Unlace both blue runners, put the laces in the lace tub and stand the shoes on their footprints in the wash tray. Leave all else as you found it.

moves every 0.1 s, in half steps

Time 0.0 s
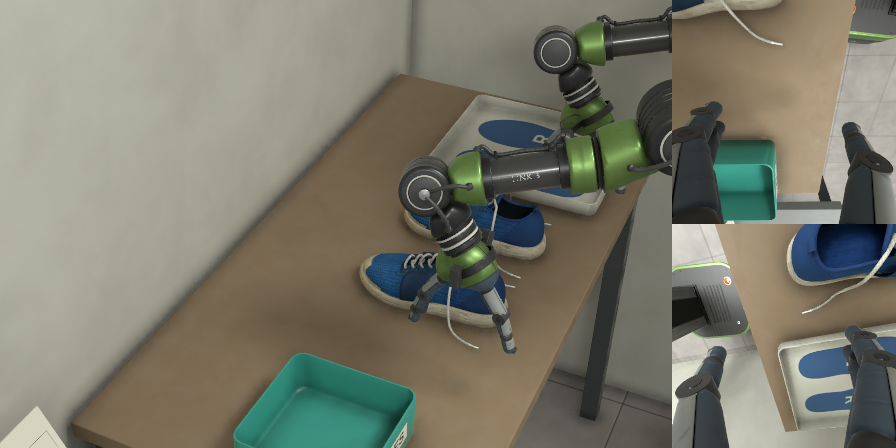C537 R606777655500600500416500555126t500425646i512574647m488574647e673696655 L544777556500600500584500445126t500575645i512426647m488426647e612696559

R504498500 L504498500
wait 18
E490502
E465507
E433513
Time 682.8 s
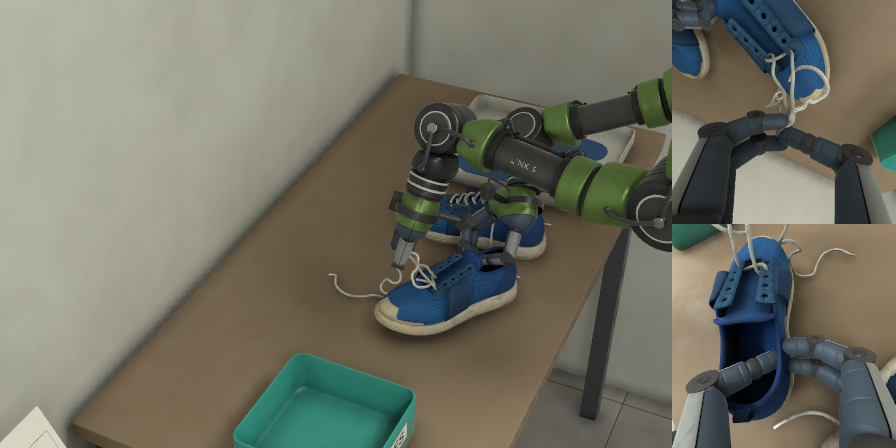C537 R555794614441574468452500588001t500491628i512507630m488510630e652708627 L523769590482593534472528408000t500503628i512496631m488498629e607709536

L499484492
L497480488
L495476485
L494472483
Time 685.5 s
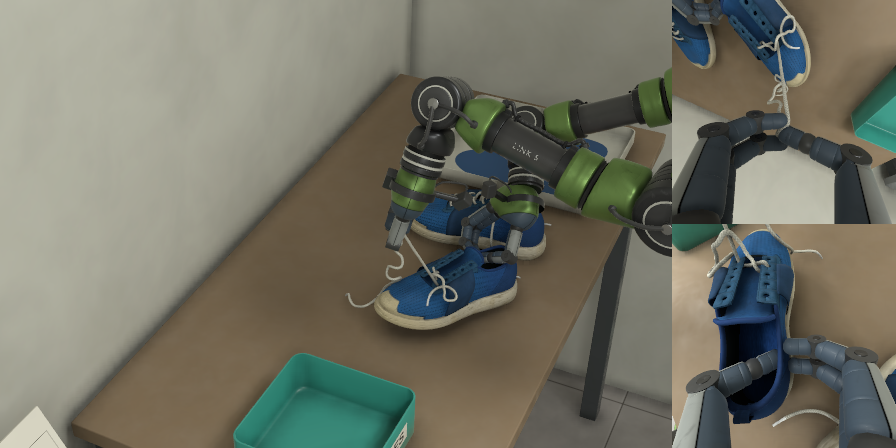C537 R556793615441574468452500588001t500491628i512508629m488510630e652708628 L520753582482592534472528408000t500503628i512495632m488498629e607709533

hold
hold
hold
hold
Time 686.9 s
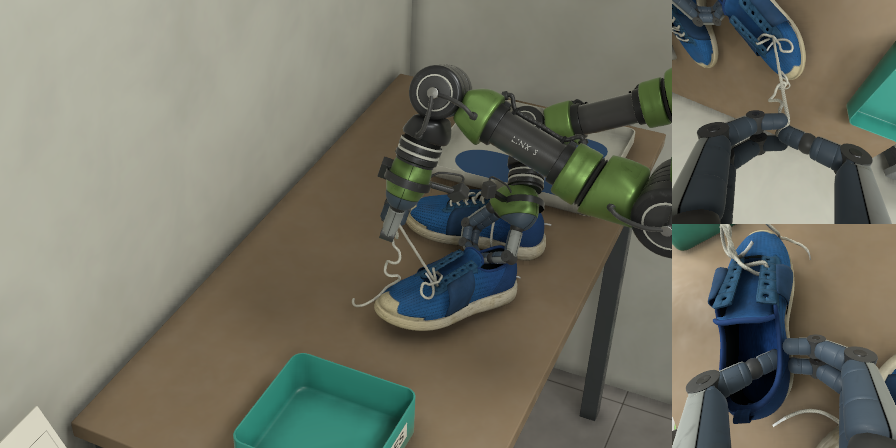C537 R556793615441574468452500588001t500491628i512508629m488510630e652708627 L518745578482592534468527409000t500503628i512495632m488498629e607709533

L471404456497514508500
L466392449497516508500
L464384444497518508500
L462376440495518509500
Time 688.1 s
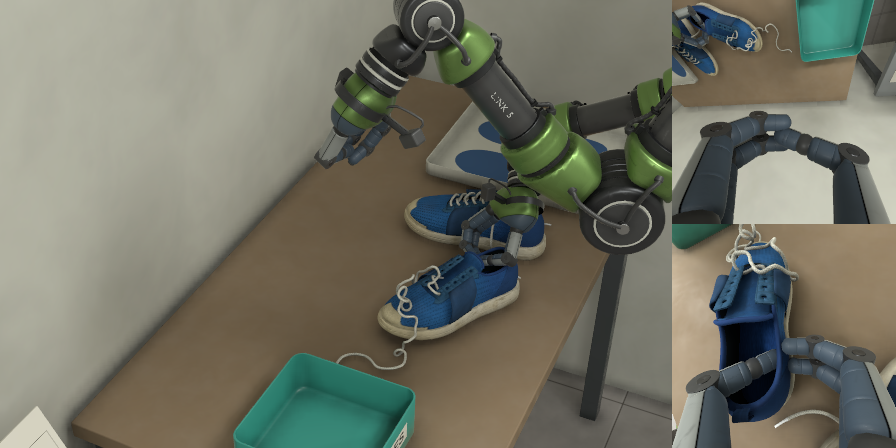C537 R556794614442575468452501588001t500490629i512507630m488510630e651708628 L500694542479591536429512430000t500500626i512498630m488500629e586703528

L465398404492536517500
L468398405492536517500t500506504i500498501m500496502
L471402410494534516500
L479430433494524511500
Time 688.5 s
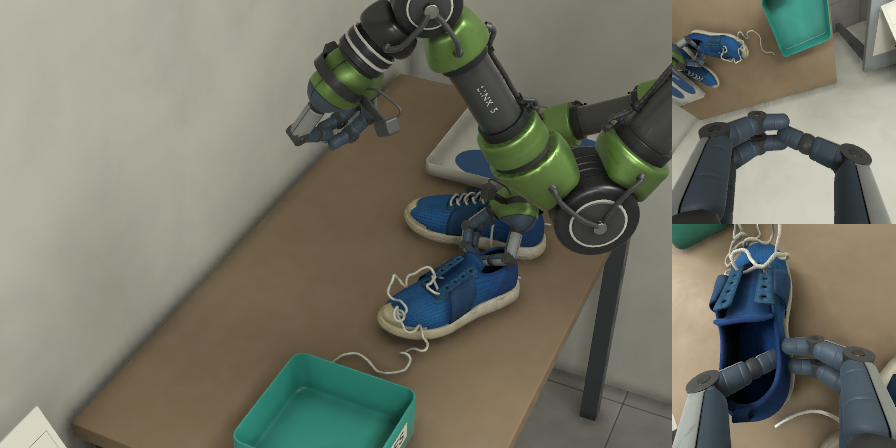C537 R556794614442575468452500588001t500490629i512507630m488510630e651708627 L495678527478590537417502445000t500502627i512496632m488498630e574697521

L488460464t500502502i500501499m500499500
L497484488t500500501i500502498m500500499
Lt500502501i500501498m500499500
Lt500503502i500500499m500498501
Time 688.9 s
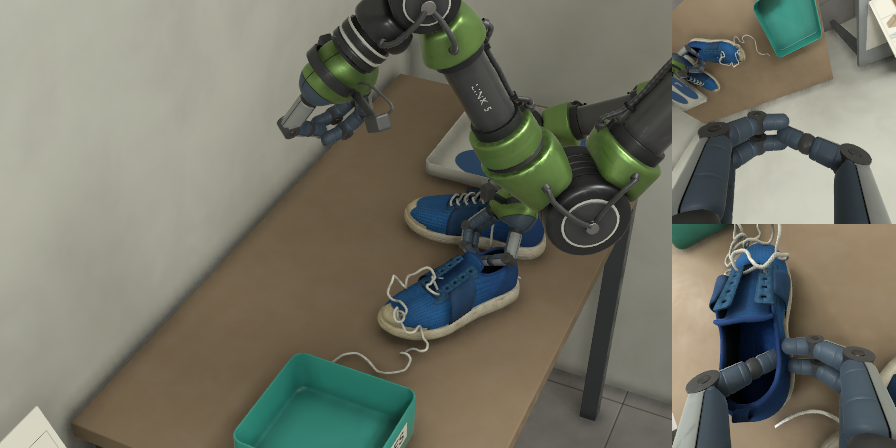C537 R556794614442575468452501588001t500490629i512507630m488510630e651708628 L493675524478591537415500448000t500502627i512496631m488497630e571695518

Lt500504502m500498501
hold
Lt500503501
Lt500503501
Lm500498500
Lt500502501i500501499
hold
Li500502499
Lt500500501m500501500
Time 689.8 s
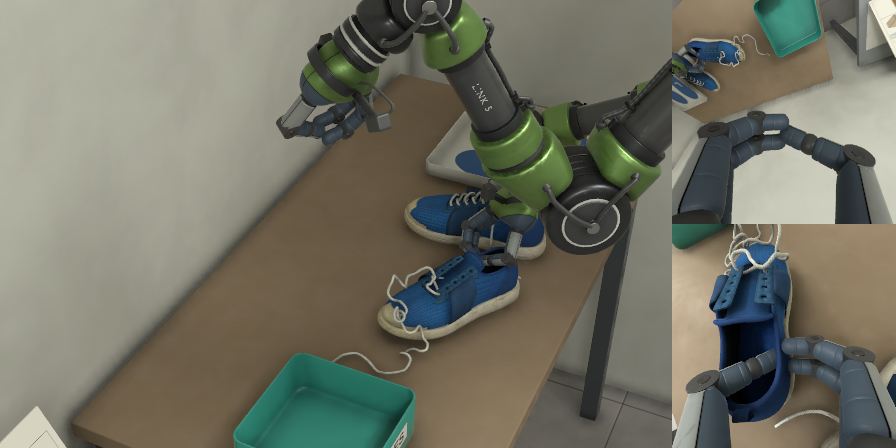C537 R556794614442575468452500588001t500490629i512507630m488510630e651708628 L493675524478590537415500448000t500505628i512496631m488495630e571695518

L509516516500500496500t500502501i500500499m500499500
L522556543499502487500t500509502i500492500m500492501
L534594570495504480500t500518501i500482500m500484500
L544620588493506475500t500521501i500484500m500482500
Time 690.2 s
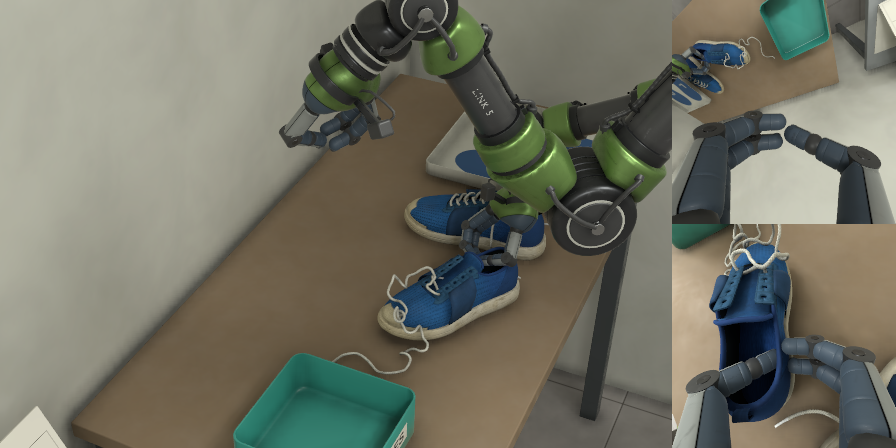C537 R556794614442575468452500588001t500490629i512507630m488510630e651708628 L496682529483592536414505449005t500512629i512490631m488489631e574697521

L547628595492506473500t500515500i500485500m500485500
L549632594493504470500i500491500
L549632594493504470500
L549632594493504470500t500500501m500499500
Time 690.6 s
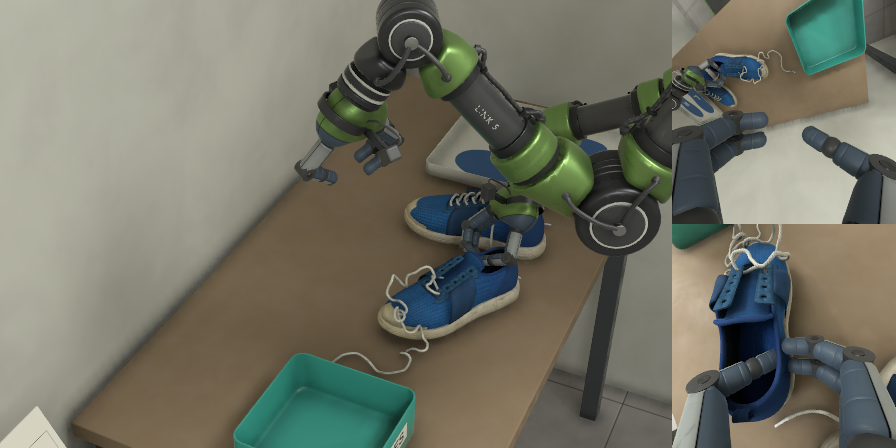C537 R556794614442575468452500588001t500490629i512507630m488510630e652708627 L503703544499594533415516450034t500527629i512476631m488475631e585703527

L546630593494506472500t500499501
L547630591493506475500t500499500
L546628587494504476500
L544626583495504478500
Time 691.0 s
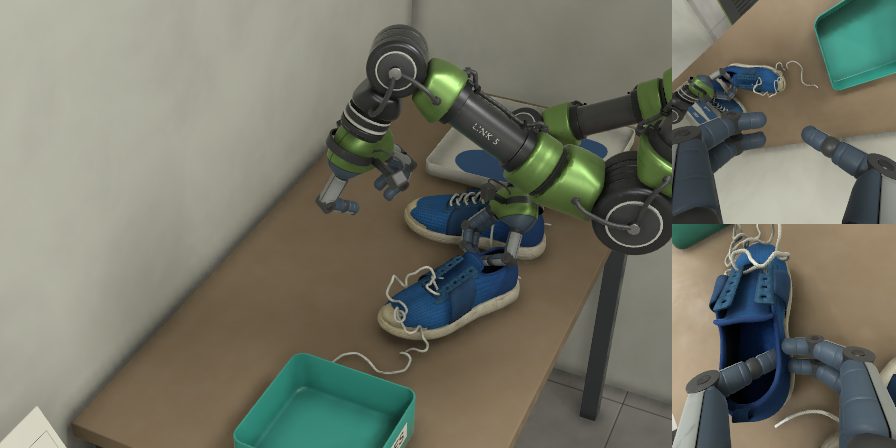C537 R556794614442575468452500588001t500490629i512507630m488510630e651708628 L510724558514595529416527452034t500526630i512475631m488475631e592705531

L542626578495504478500
L540624574495504480500
L537622573496502482500
L537622573497502484500
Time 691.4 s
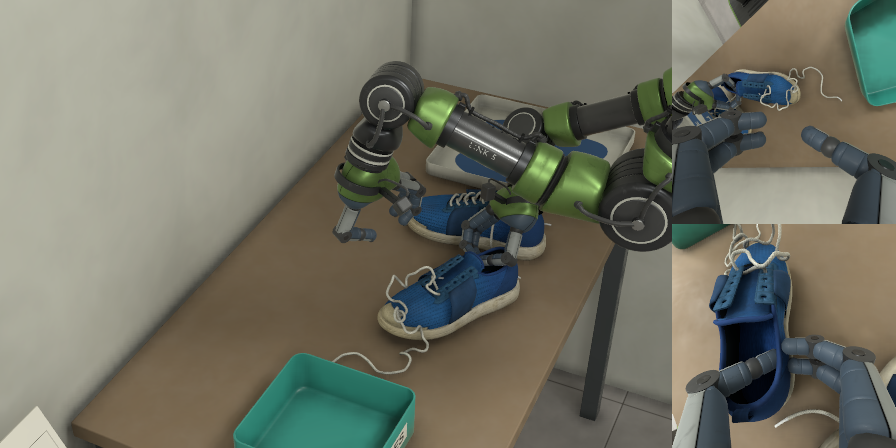C537 R556794614442575468452500588001t500490629i512507630m488510630e651708627 L517744570526593526419536453034t500526629i512475631m488475631e595706534

L537622573497502484500
L538622570496502482500
L538620570496502482500
L536620571495504485500
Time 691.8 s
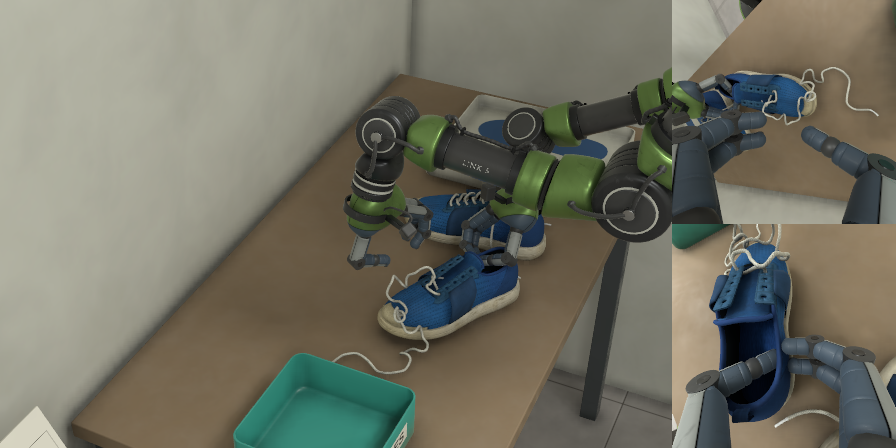C537 R556794614442575468452500588001t500490629i512507630m488510630e651708627 L523764581536590524423543453034t500526629i512475631m488475631e594705538

L534604561496502486500
L523568540
hold
hold
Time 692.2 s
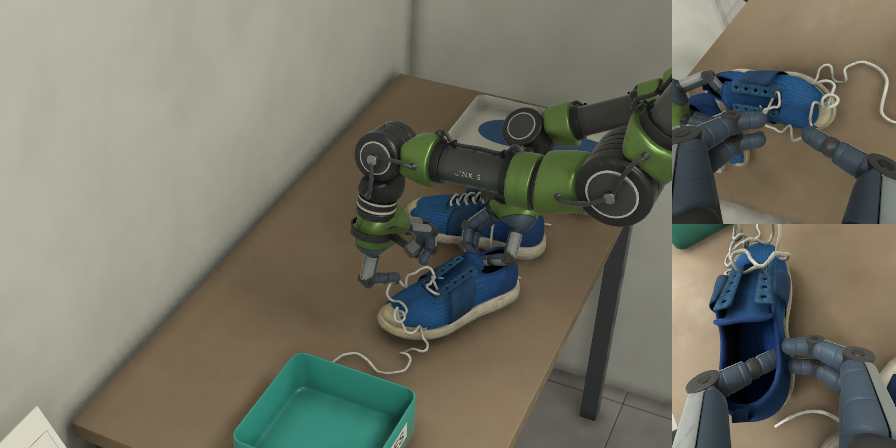C537 R556794614442575468452500588001t500490629i512507630m488510630e652708627 L527777589541588522425547453034t500526629i512475631m488475631e590703542

hold
hold
L524522505497502508500t500497500i500504500m500504500
L543544507496504515500t500495500i500505500m500506500
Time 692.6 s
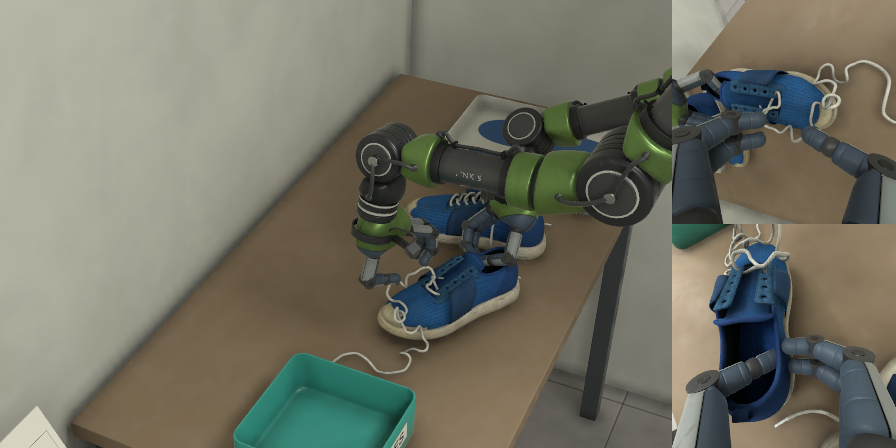C537 R556794614442575468452500588001t500490629i512507630m488510630e652708627 L527778589540589522425546453033t500526629i512475631m488475631e591703542

L552558509494504516500i500505500
L544554509496502515500t500495500i500505500m500506500
L533548509t500495500i500505500m500506500
L524544509t500495500i500505500
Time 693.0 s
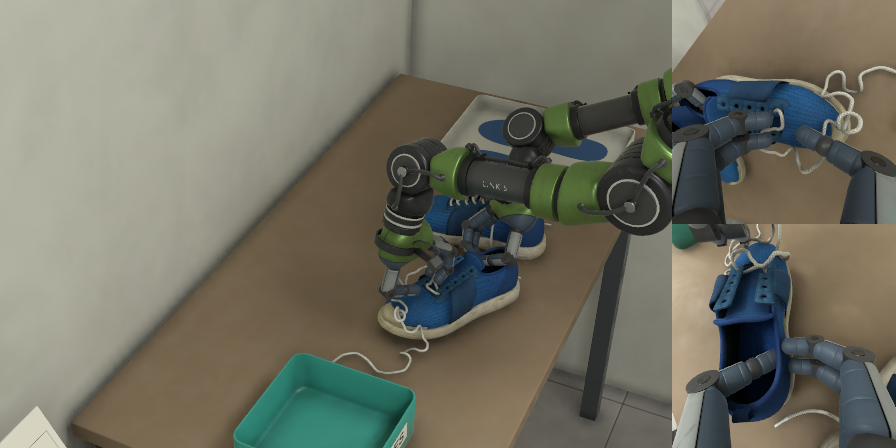C537 R556794614442575468452500588001t500490629i512507630m488510630e651708628 L534786590534592519421539453022t500520629i512481631m488482631e598706541

L514530507t500496498i500504498m500504498
Lt500498500i500502500m500501500
hold
Lt500500501
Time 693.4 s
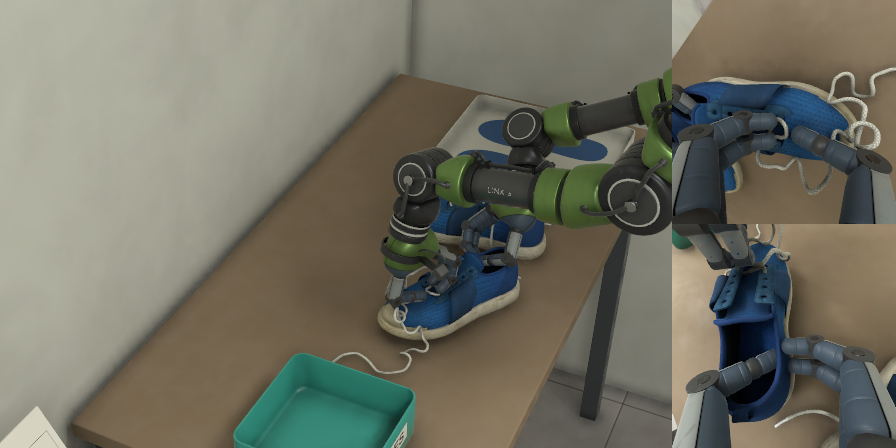C537 R556794614442575468452500588001t500490629i512507630m488510630e651708627 L536791591533592519420538453014t500516629i512485631m488485631e598706541

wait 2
Lt500495500i500505500m500505500
L503502501
Lt500495500i500505500m500505500
Lt500495500i500505500m500505500
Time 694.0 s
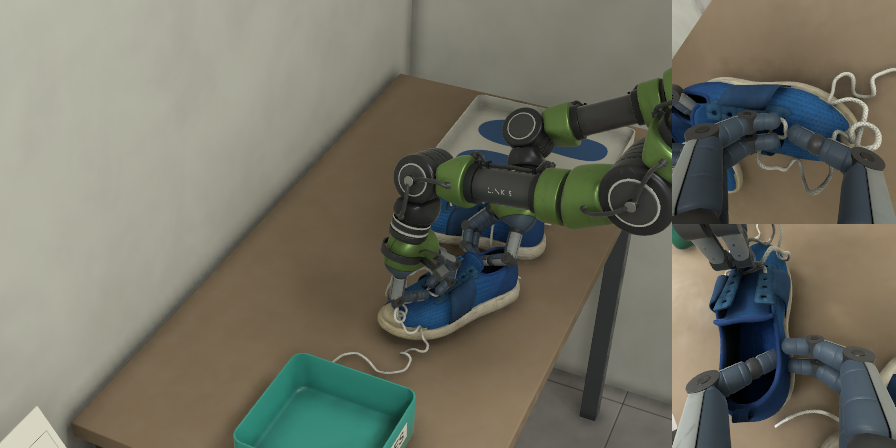C537 R556794614442575468452500588001t500490629i512507630m488510630e651708627 L536791591533592519420538453006t500512629i512488631m488489631e598706541

L501500502t500495500i500506499m500505499
Lt500495500i500506499m500505500
Lt500495500i500506499m500505500
Lt500495500i500506499m500505500
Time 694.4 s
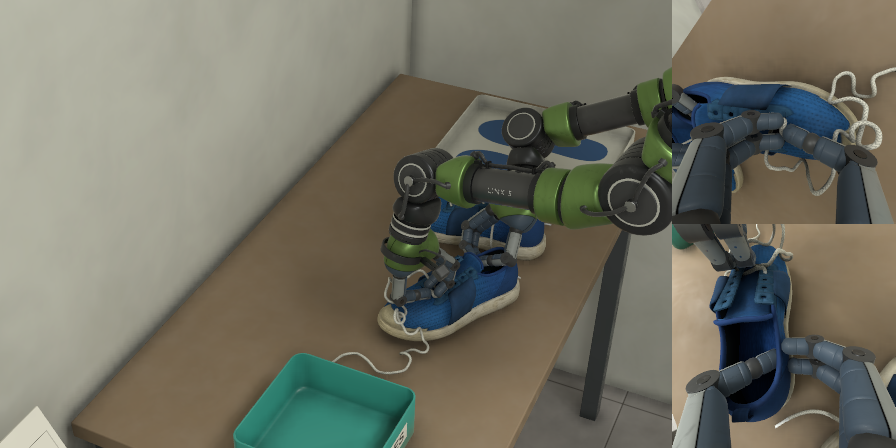C537 R556794614442575468452501588001t500490629i512506630m488510630e651708627 L536791591533592519420538453000t500507630i512491632m488494631e598706541

L500496500503500501500t500494499i500502498m500506499
L500494500506498504500t500495497i500505497m500504498
L500490500510496507500t500489491i500511493m500509494
L501486497512494508500t500484486i500516490m500514490
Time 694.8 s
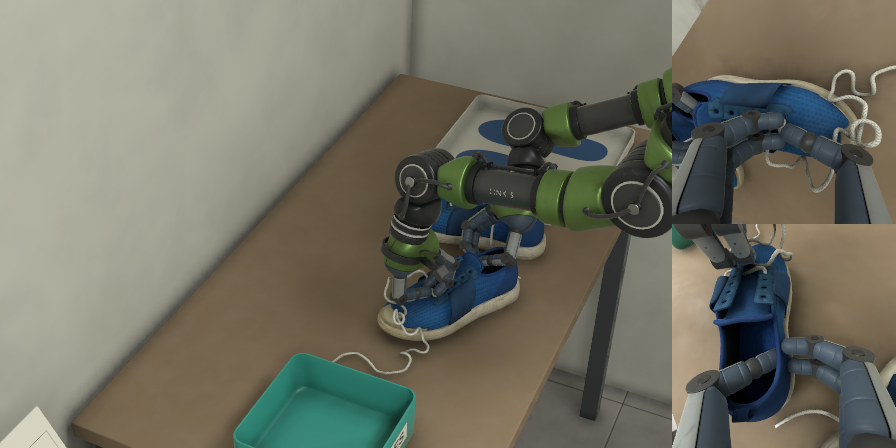C537 R556794614442575468452501588001t500490629i512506630m488510630e651708627 L536791591532592521420538454000t500505630i512492632m488495632e600706540

L500480496518492510500t500483485i500517489m500514490
L498476496521490512500t500484487i500515490
L496472495524488515500i500514491
L494468496526486514500
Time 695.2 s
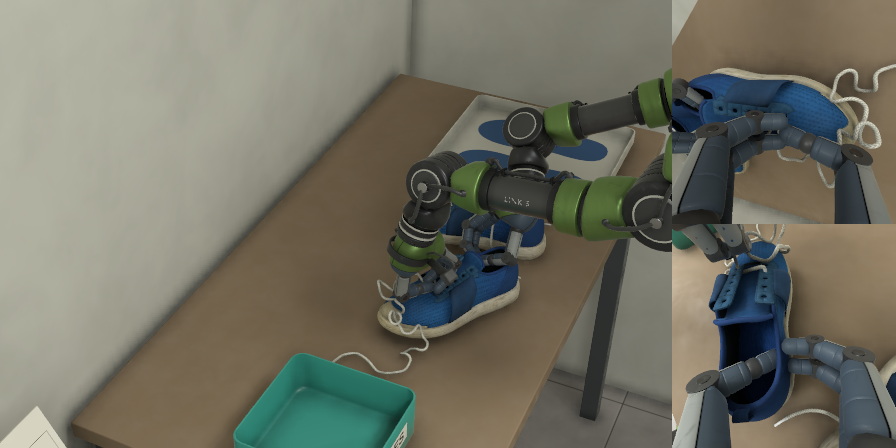C537 R556794614441574468452500588001t500490629i512507630m488510630e652708627 L536788591525591532420538453000t500504629i512494631m488496631e606709535

L491464495527486516500
L490460493527486516500
L496464495527488516500t500486489m500514491
L494464496527488516500
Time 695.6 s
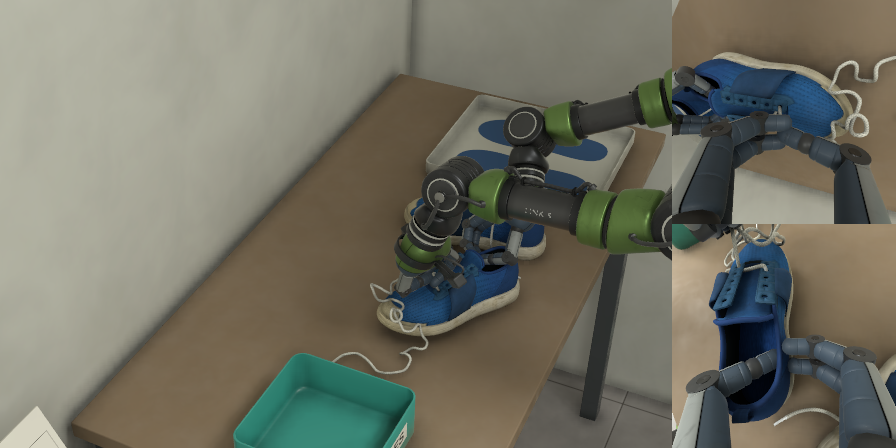C537 R556794615441574468452500588001t500491629i512507629m488510630e652708627 L535783590514587546420538453000t500502628i512499629m488496631e613710529

L493470499521492512500
L493478499512494508500
hold
Lm500515491
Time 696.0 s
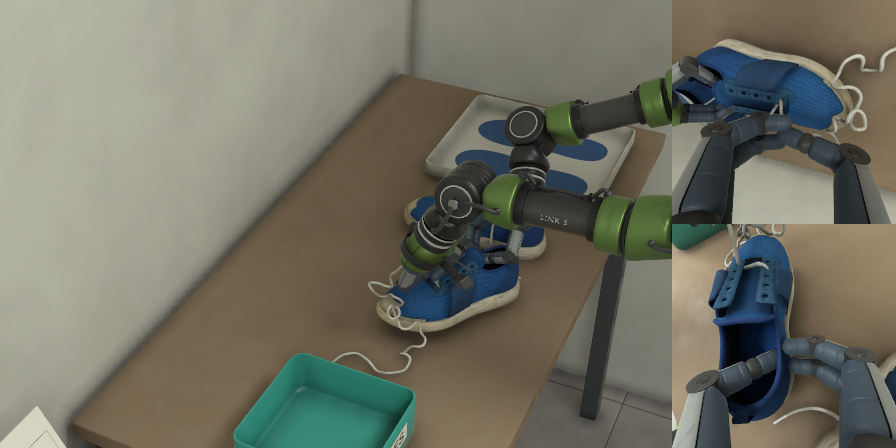C537 R556793615441574468452500588001t500491628i512507629m488510630e652708628 L535780590508584554420538453000t500502628i512499629m488496631e618711526

hold
hold
Lt500486488
hold
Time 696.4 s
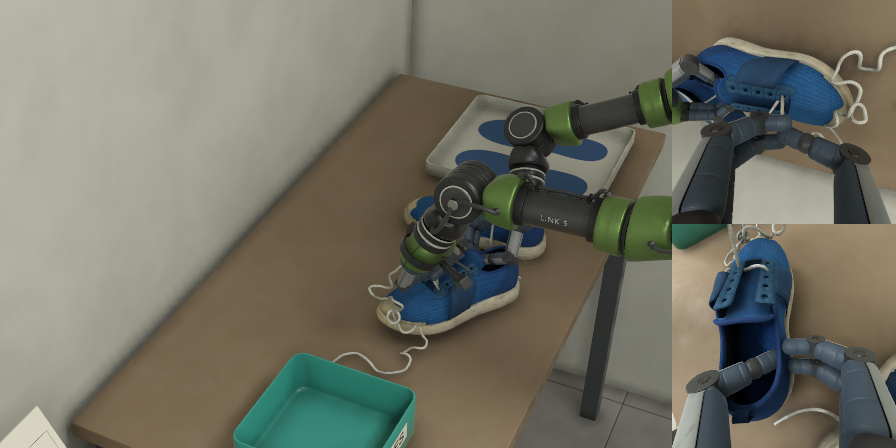C537 R556794615441574468452500588001t500491628i512507629m488510630e652708627 L534779590508584554420538453000t500502628i512499629m488496631e618711526

hold
hold
hold
hold
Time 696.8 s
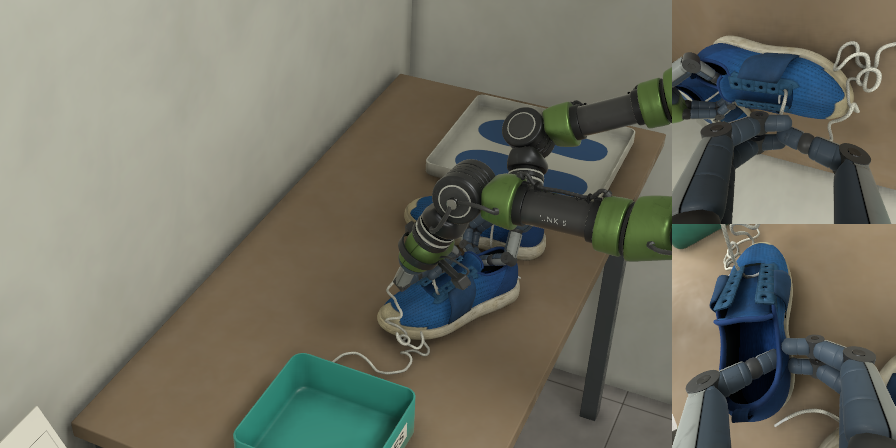C537 R556794614442575468452501588001t500490629i512507630m488510630e651708628 L534779590508583554420538453000t500502628i512499629m488496631e618711526

hold
hold
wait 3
L500494500
L497490499
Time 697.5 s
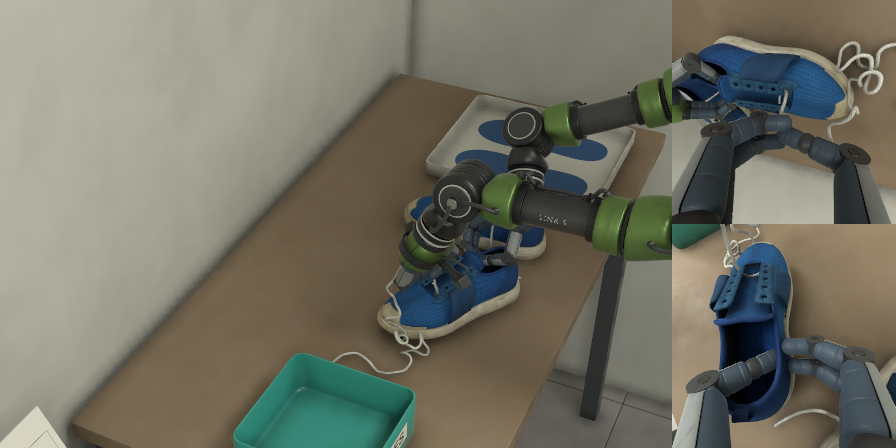C537 R556794614442575468452501588001t500490629i512507630m488510630e651708628 L534779590508584554420538453000t500502628i512499629m488496631e618711526

L497482497
L495478498
L494472496
L494470496
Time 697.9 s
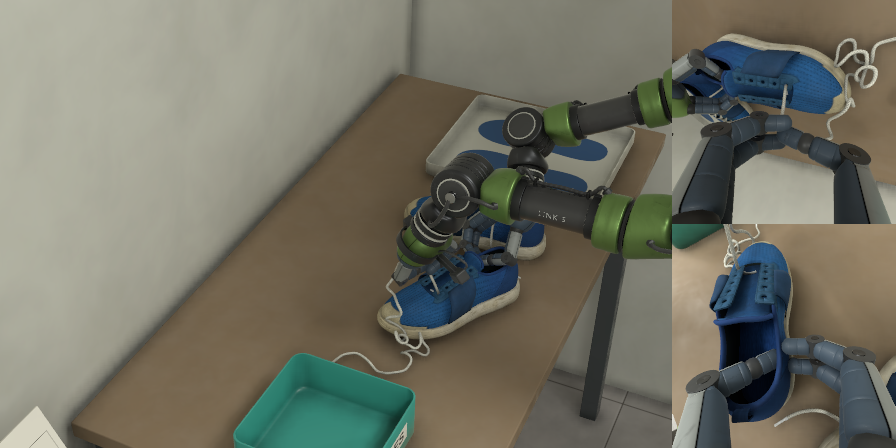C537 R556794614442575468452501588001t500490629i512507629m488510630e651708628 L533776589508584554420538453000t500502628i512499629m488496631e618711526

L492466497
L492464497
L491466495
L491468495
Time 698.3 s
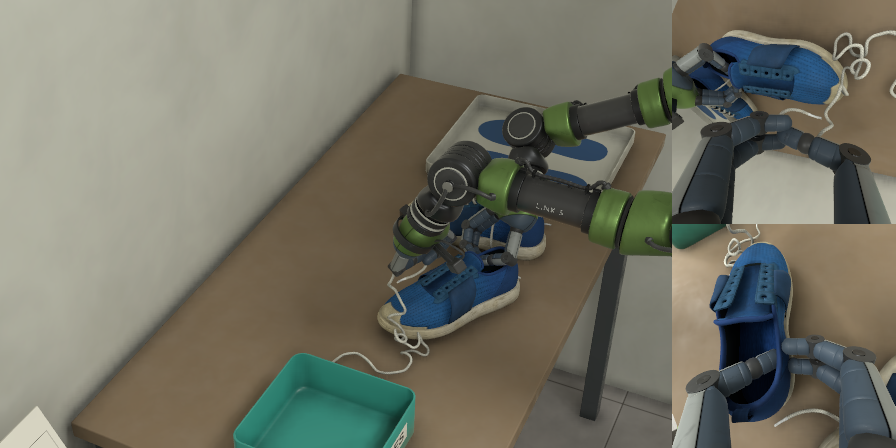C537 R556794614442575468452501588001t500490629i512507630m488510630e651708628 L531770588508584554420538453000t500502628i512499629m488496631e617711526

L494470496
L495472498
hold
hold
